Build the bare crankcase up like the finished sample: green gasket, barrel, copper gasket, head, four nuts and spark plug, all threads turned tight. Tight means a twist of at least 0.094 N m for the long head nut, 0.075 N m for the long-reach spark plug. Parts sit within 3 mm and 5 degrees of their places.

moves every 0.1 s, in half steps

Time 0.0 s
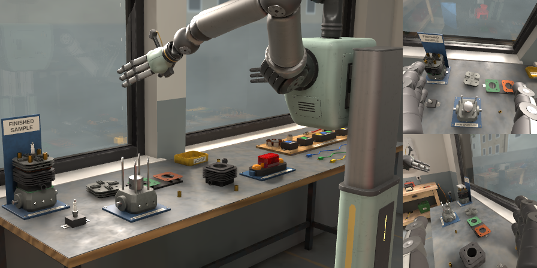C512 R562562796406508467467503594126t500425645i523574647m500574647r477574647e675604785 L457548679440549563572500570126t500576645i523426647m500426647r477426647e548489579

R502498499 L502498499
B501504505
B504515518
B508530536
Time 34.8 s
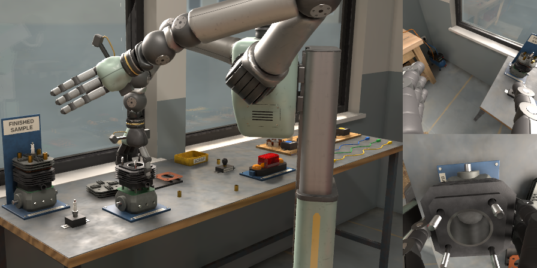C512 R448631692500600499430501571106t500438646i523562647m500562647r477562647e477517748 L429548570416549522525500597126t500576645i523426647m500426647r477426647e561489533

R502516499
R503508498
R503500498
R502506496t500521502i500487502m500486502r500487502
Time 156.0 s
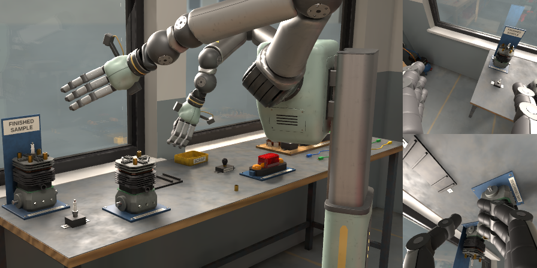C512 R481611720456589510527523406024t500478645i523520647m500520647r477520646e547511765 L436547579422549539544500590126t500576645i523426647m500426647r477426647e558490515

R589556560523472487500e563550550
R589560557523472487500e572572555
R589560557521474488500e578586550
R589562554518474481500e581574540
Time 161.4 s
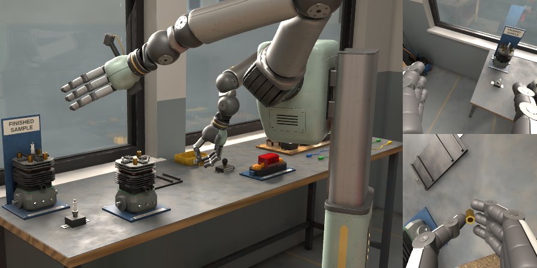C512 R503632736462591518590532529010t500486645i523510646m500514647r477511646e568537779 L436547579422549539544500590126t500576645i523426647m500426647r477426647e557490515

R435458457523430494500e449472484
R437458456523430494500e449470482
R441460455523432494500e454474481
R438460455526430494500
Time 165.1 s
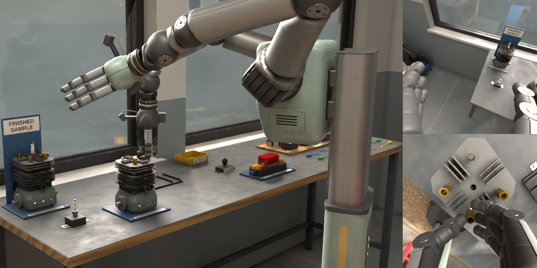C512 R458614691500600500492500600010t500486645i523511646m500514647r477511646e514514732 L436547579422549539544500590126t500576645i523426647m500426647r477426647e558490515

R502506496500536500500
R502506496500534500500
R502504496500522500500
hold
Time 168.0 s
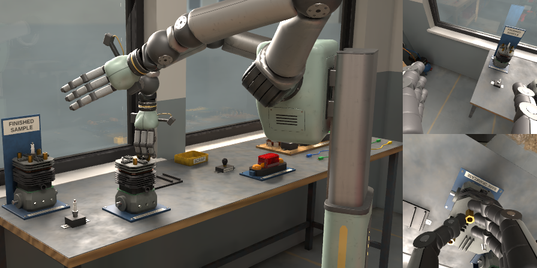C512 R458615691500600500466500406009t500486645i523506645m500513647r477507644e513517732 L436547579422549539544500590126t500576645i523426647m500426647r477426647e558490515

R499500493500606503500e498504497
R499498493500604503500m500493498e498506501
R499498496498606501500e497506500
R499500496498608501500t500507497m500495498e497508500
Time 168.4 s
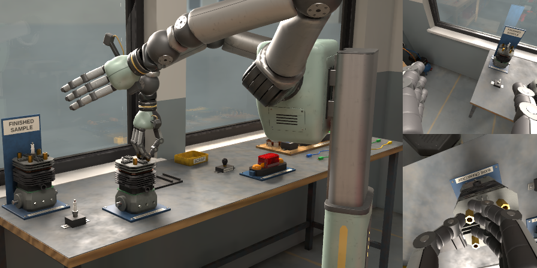C512 R458615691500600500409500458009t500486645i523506645m500512647r477507644e513517732 L436547579422549539544500590126t500576645i523426647m500426647r477426647e558490515

R498500494498608501500t500502499m500498499
R499498496500590500500t500499500m500500499e498504497
R499500496500514500500i500501500m500501500r500501500
R499500496501432502500t500499500i500502500m500501500r500502500e500478487
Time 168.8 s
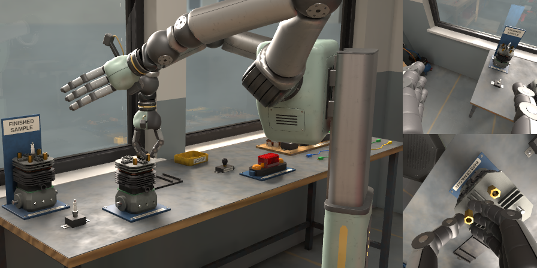C512 R458615691500600500401500490011t500484646i523507645m500513647r477508644e513516732 L436547579422549539544500590126t500576645i523426647m500426647r477426647e558490515

R501500494500396500500m500502500
R502500496500390500500t500498499i500504500m500504500r500504500
R502500499500388500500t500497499i500508501m500504500r500506501
R500500500502386499500i500508501r500506502
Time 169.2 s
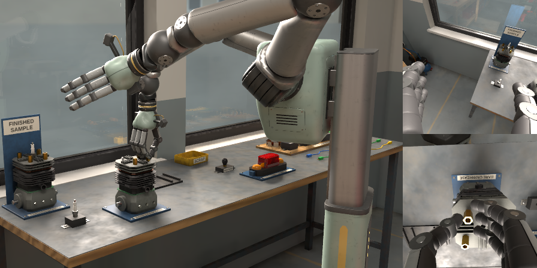C512 R458615691500600500440500420018t500481645i523512645m500516647r477512645e514511729 L436547579422549539544500590126t500576645i523426647m500426647r477426647e558490515

R502500499502388499500t500498499r500505502
R503500498500388500500t500500499i500504501r500504501e502476480
R505500496500390500500t500501500
R503498498500390500500e500488487
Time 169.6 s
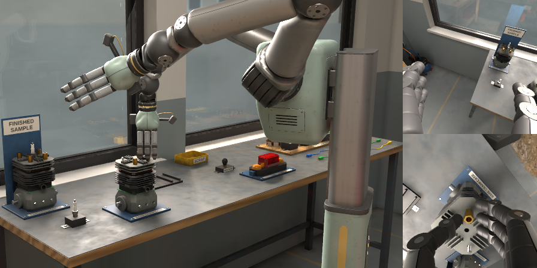C512 R458615691500600500518500402019t500480644i523517647m500517647r477517646e515505725 L436547579422549539544500590126t500576645i523426647m500426647r477426647e558490515

R503498498502388499500e498502497
R502502499502386499500e497510502
R502502499500388500500e497510502
R503500498500390500500e497506502
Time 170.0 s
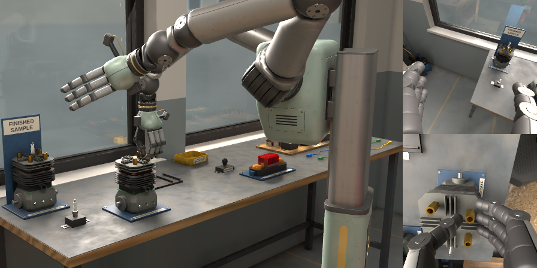C512 R458615691500600500586500448019t500481645i523517647m500517647r477517646e515504725 L436548579422549539544500590126t500576645i523426647m500426647r477426647e558490515

R503498498502388499500e497508502
R503500498502388499500e497508500
R503500498500390500500e497508500
R502500499500390500500e497506502
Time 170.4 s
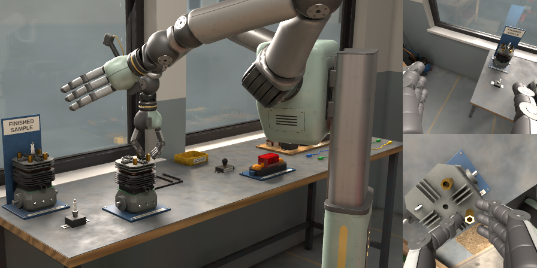C512 R458615691500600500596500529019t500481645i523517647m500517647r477517646e515504725 L436547579422549539544500590126t500576645i523426647m500426647r477426647e558490515

R502500499500388500500e496504498
R502500499502388499500e496506498
R500500497502388499500e496510501
R500500497500390500500e496506498
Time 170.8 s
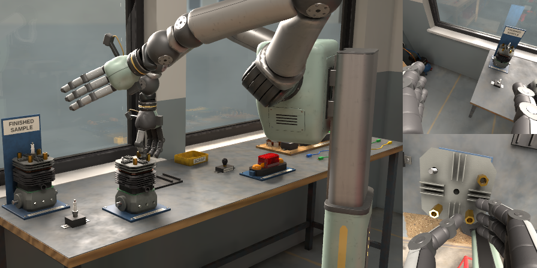C512 R458615691500600500543500590019t500481645i523517647m500517647r477517646e515504725 L436547579422549539544500590126t500576645i523426647m500426647r477426647e558490515

R500500497500388500500e497506500
R500498497500390500500t500501500i500498500m500498500r500499500e497506500
R502500496500388500500t500505500i500495500m500495500r500496500
R502500496502394499500m500495500
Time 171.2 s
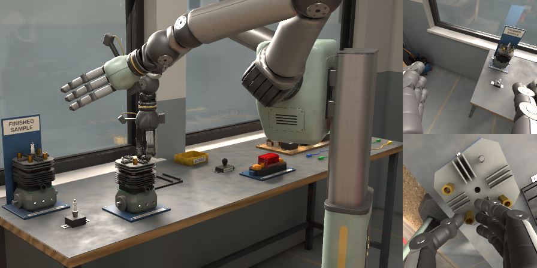C512 R458615691500600500463500593014t500483645i523515647m500515647r477515646e515503724 L436547579422549539544500590126t500576645i523426647m500426647r477426647e558490515

R502498496502436499500t500505500i500495500m500495500r500496500
R500500497500476500500t500499500i500496500m500496500r500496500
R502500499t500502499i500499499m500498499r500500499
Rt500505498i500499499m500497498r500499499
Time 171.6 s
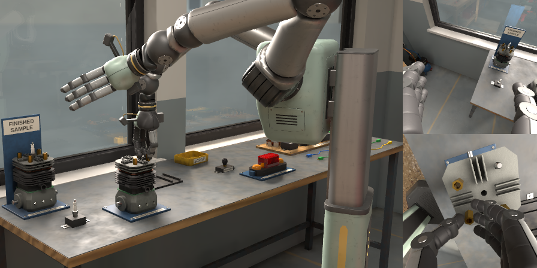C512 R458615691500600500445500584011t500484645i523511646m500512647r477512646e516501722 L436547579422549539544500590126t500576645i523426647m500426647r477426647e558490515

R503500498500508500500t500510496i500498498m500496498r500498499
R503500498500544500500
R502498499501584502500i500498500
R502498499501604502500i500498500m500494498
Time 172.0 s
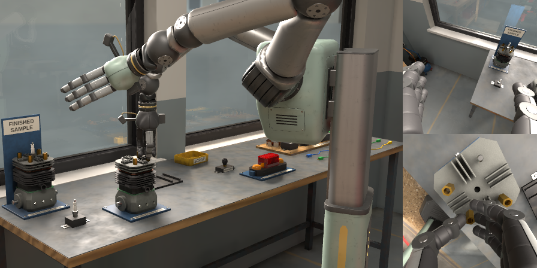C512 R458615691500600500484500599009t500486644i523509645m500513647r477510645e515503724 L436547579422549539544500590126t500576645i523426647m500426647r477426647e558490515

R502498499500608500500r500499500
R504498499498608501500
R503498498500608503500
R503498498500608500500
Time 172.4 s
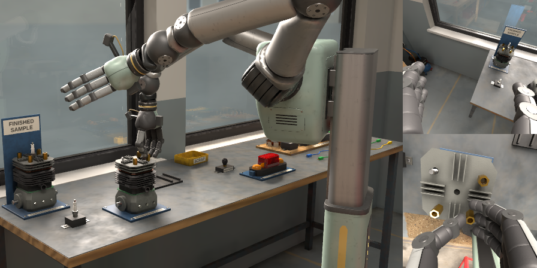C512 R458615691500600500561500579009t500486644i523508645m500513647r477510645e515510729 L436547579422549539544500590126t500576645i523426647m500426647r477426647e558490515

R505498496500608500500
R505500496500606500500m500493498
R503498495500608500500
R503498495500608500500e495522504
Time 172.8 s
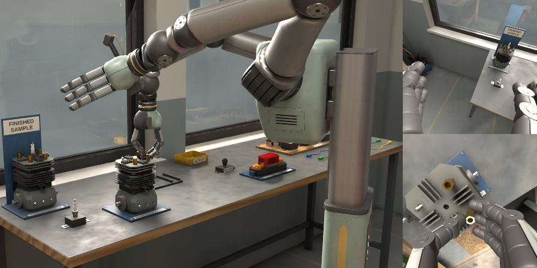C512 R458615692500600500599500510009t500486644i523508645m500513647r477510645e514516733 L436547579422549539544500590126t500576645i523426647m500426647r477426647e558490515

R503500495500608500500e497510500
R502498493501606502500e498504497
R502498493501606502500e498502497
R501500494498610501500e497508500
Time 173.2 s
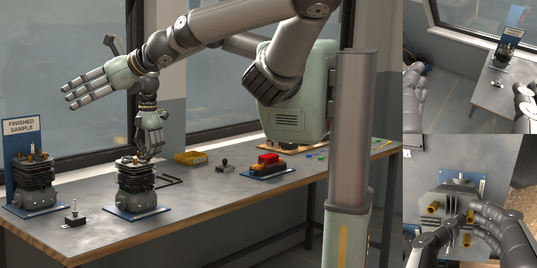C512 R458615692500600501576500435009t500486644i523508645m500513647r477510645e513517732 L436547579422549539544500590126t500576645i523426647m500426647r477426647e558490515

R501500494498608501500e499504498
R501498494500608503500t500507498m500493497e498504497
R499498493501608502500e498504497
R499500493498606501500e497508500
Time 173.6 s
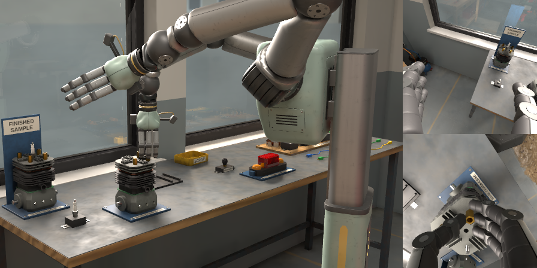C512 R458615691500600501505501400009t500486645i523508645m500512647r477510645e513517732 L436547579422549539544500590126t500576645i523426647m500426647r477426647e558490515

R498500494498606501500t500508497i500499500r500499500e497508500
R499498496498606501500e498502497
R499498496500608500500e498502497
R498500497501608502500e498504497
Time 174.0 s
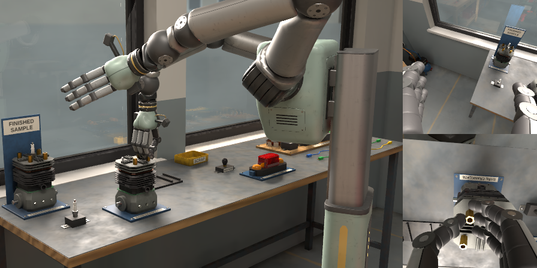C512 R458615691501600500432501427009t500486645i523507645m500513647r477509645e513517732 L436547579422549539544500590126t500576645i523426647m500426647r477426647e558490515

R498500497500608503500t500506498m500495498e497508500
R498498497500606503500t500502499m500498499e499502498
R498500497498594501500t500499500i500501500m500501500r500501500e499502498
R498500497500518500500
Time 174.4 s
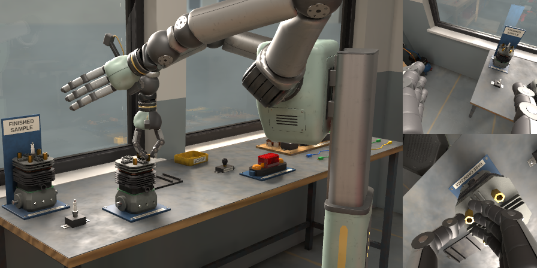C512 R458615691500600500401500485011t500484645i523507645m500513647r477509645e513517732 L436547579422549539544500590126t500576645i523426647m500426647r477426647e558490515

R500500497500436500500i500502500m500501500r500502500
R502500496500396500500t500499500i500502500m500502500r500502500
R502500496500388500500t500498499i500504500m500504500r500504500
R502500496500386500500t500497499i500504500m500504500r500504500
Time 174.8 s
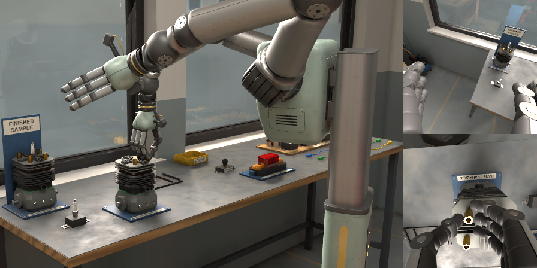C512 R458615691500600500438500422016t500482645i523510645m500516647r477512645e514513730 L436547579422549539544500590126t500576645i523426647m500426647r477426647e558490515

R502500499500390500500
R502498499502390499500t500498499e502472480
R503500498502386499500t500499500i500504501r500502501
R505500496500390500500t500500501i500504501r500502501
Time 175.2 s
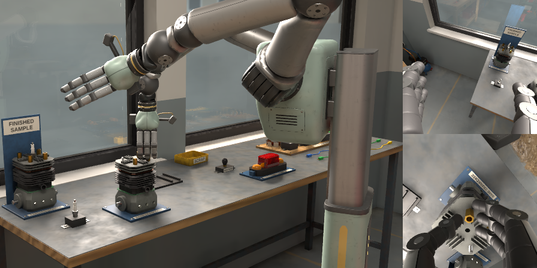C512 R458615691500600500516500401020t500480644i523513645m500518647r477514646e515507726 L436547579422549539544500590126t500576645i523426647m500426647r477426647e558490515

R503500498500390500500i500504501r500503501
R503500498500390500500i500503501e499498496
R503500498502390499500e496510501
R502500499502388499500e495512504
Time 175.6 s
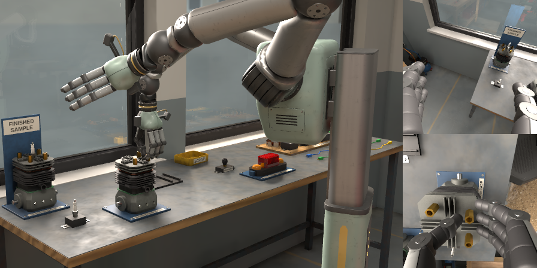C512 R458615691500600500584500446020t500480645i523517646m500518647r477517646e515504725 L436547579422549539544500590126t500576645i523426647m500426647r477426647e558490515

R502500499500388500500e497510502
R502500499500390500500e497508502
R503500498500388500500e497506500
R503500498502388499500e497506500
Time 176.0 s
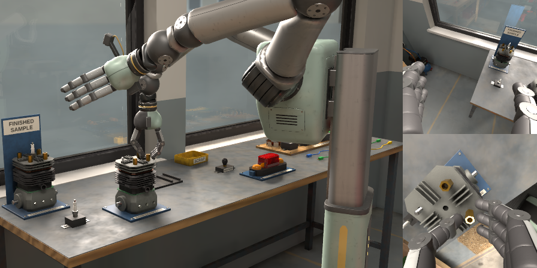C512 R458615691500600500597500525019t500480645i523517647m500518647r477517646e515504725 L436547579422549539544500590126t500576645i523426647m500426647r477426647e558490515

R503500498502386499500e496510501
R500500497500388500500
R500500497500390500500e497506500
R500498497500388500500e495512504
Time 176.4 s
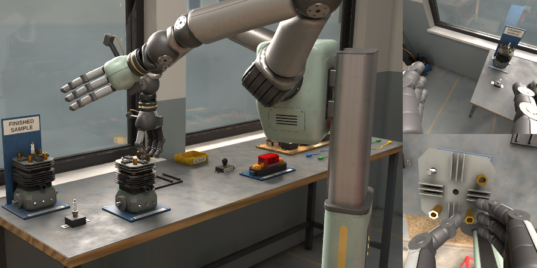C512 R458615691500600500546500589019t500480645i523517647m500518647r477517646e515504725 L436548579422549539544500590126t500576645i523426647m500426647r477426647e558490515

R502500499500390500500e497506500
R502500499502388499500e496506498
R502500496502388499500t500502500i500498500m500498500r500499501
R499500496500388500500t500506500i500495500m500495500r500496501
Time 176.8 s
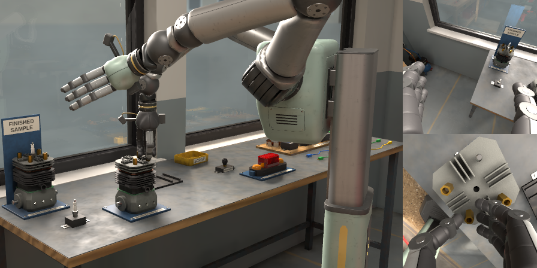C512 R458615691500600500465500594018t500481645i523516647m500517647r477517647e515503724 L436547579422549539544500590126t500576645i523426647m500426647r477426647e558489515

R500500497500396500500m500495500
R503498498500434500500t500503500i500495500m500495500r500494500
R502498499500476500500t500502499i500500499m500499500r500499499
R502500499t500505498i500499499m500499499r500498499
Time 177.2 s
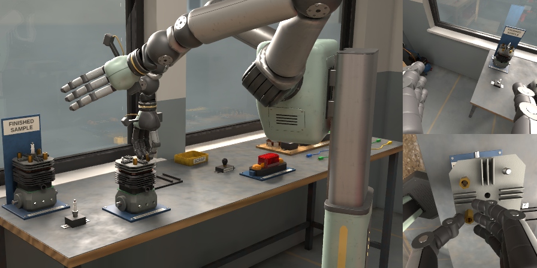C512 R458615691500600500431500573012t500484645i523512646m500513647r477512647e516500721 L436547579422549539544500590126t500576645i523426647m500426647r477426647e558490515

R500500497500500500500t500508496i500498499m500497498r500498498
Rt500509496r500497498
R502500499500508500500t500510496i500497499m500496499r500496499
R502498499500548500500t500509497
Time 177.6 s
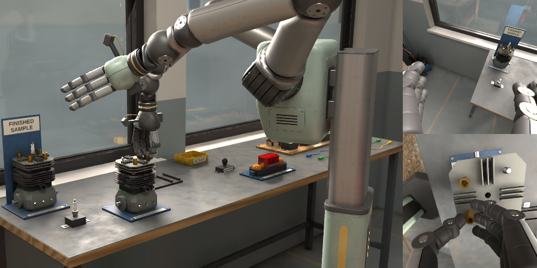C512 R458615691500600500436500577009t500486644i523510645m500513646r477509645e516500721 L436547579422549539544500590126t500576645i523426647m500426647r477426647e558490515

R502498499501588502500t500508497
R500498500501606502500i500499500m500494498
R502498499500612500500i500499500
R502498499500614500500
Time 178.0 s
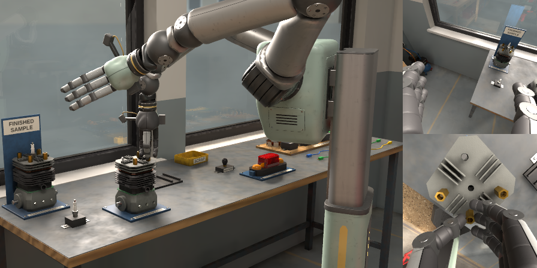C512 R458615691500600500509500600009t500486644i523508645m500513647r477508645e515506726 L436547579422549539544500590126t500576645i523426647m500426647r477426647e558490515

R502498499501612502500t500508497
R503498498501612502500
R503498498500612503500
R503498498498612501500
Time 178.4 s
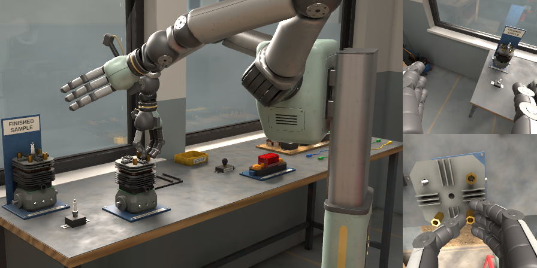C512 R458615691499600500580500560009t500487645i523508645m500513647r477508645e514512731 L436548579422549539544500590126t500576645i523426647m500426647r477426647e558490515

R502498496500610500500i500499500m500493498
R503500495500612500500e494528505
R503500495500610500500e497510500
R503498495500612500500r500499500
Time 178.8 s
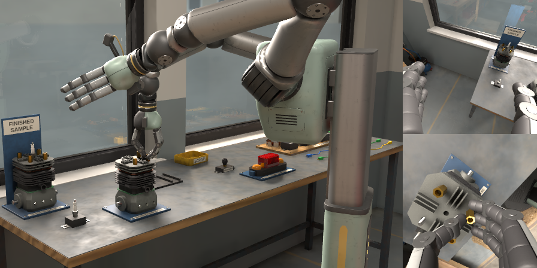C512 R458615691500600500598500481009t500487645i523507645m500513647r477508645e514517733 L436547579422549539544500590126t500576645i523426647m500426647r477426647e558490515

R503498495501612502500e498504497
R502500493500612503500
R502498493498612501500e499502498
R501498494498614501500m500492497e498502497
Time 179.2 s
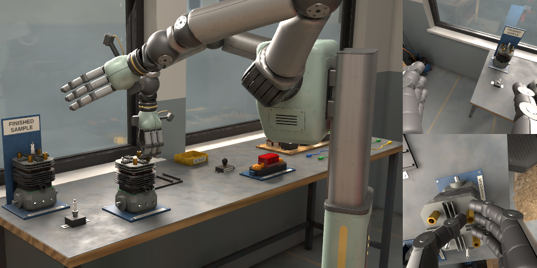C512 R458615692500600500552500414009t500487645i523507645m500513647r477507645e514517733 L436547579422549539544500590126t500576645i523426647m500426647r477426647e558490515

R501500494500612500500e498498494
R499500493500610500500e498504497
R499498493498612501500e498508501
R499498493500610503500e498508501
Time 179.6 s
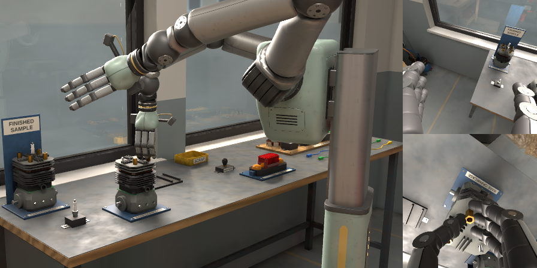C512 R458615691500600500472500404009t500486645i523507645m500512647r477507645e513517732 L436547579422549539544500590126t500576645i523426647m500426647r477426647e558490515

R499498496500614503500t500509497m500494498e497508500
R499498496498610501500e498502497
R499500496498612501500t500507498m500495498e498504497
R499500496500610500500t500502499m500498499e498504497
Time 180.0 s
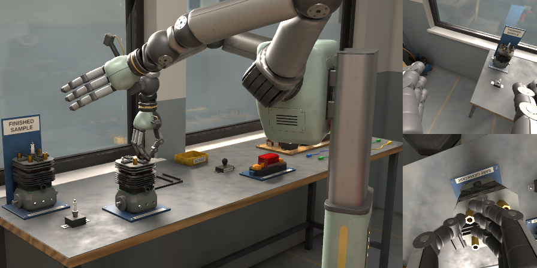C512 R458616691500600500410500457009t500486645i523507645m500513647r477507645e513517732 L436547579422549539544500590126t500576645i523426647m500426647r477426647e558490515

R498498497500596500500t500499500m500501500e498504497
R498500497501518502500i500501500r500501500
R499500496501434502500t500500499i500502500m500501500r500502500
R502500496500396500500t500500499m500502500
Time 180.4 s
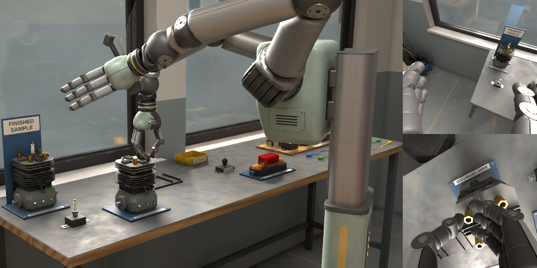C512 R458615691500600500412500452013t500483645i523508645m500514647r477508645e513515731 L436547579422549539544500590126t500576645i523426647m500426647r477426647e558490515

R502500496500390500500t500498499i500504500m500504500r500504500
R500500497500388500500t500497499i500504500r500504500
R502500496502388499500t500497499e501474482
R503500498502388499500
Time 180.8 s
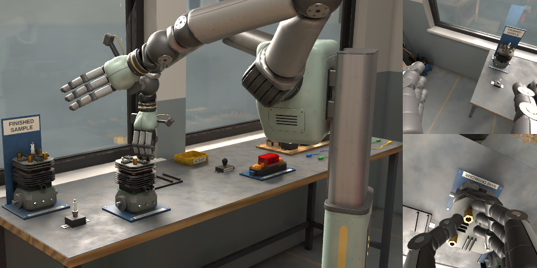C512 R458615691500600500476500403019t500480644i523512645m500517647r477512645e514510729 L436547579422549539544500590126t500576645i523426647m500426647r477426647e558490515

R503500498502388499500t500500501i500503501r500504501
R503500498502388499500t500501500i500504501r500505501
R504498499500390500500i500504501
R504500499499388498500t500501500i500503501r500503501e499498496
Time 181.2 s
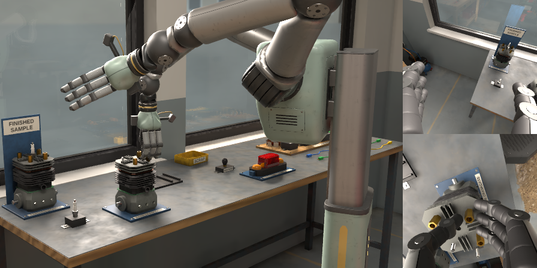C512 R458615691500600500556500417019t500481645i523516646m500517647r477516646e515504725 L436547579422549539544500590126t500576645i523426647m500426647r477426647e558490515

R503500498500388497500i500502501e496510501
R503500498502388499500
R500500497500388500500r500501500e497506500
R500500497500390500500e496514508
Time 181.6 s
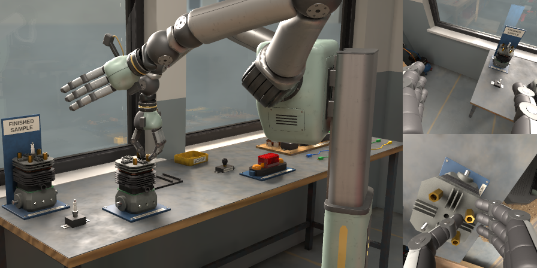C512 R458615691500600500599500487019t500481645i523517647m500517647r477517646e515504725 L436548579422549539544500590126t500576645i523426647m500426647r477426647e558490515

R502500499500390500500e497508502
R502500499500390500500e497506500
R503500498502388499500e497510502
R502500499502388499500e497506500
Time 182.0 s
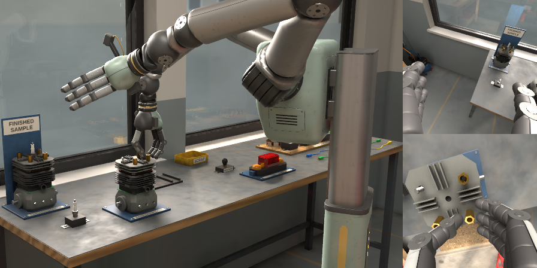C512 R458615691500600500577500564019t500481645i523517647m500517647r477517646e515505725 L436547579422549539544500590126t500576645i523426647m500426647r477426647e558490515

R500500497500390500500e497506500
R500498497500390500500e497510502
R500500497500388500500e497506500
R502500499500388500500e497506500
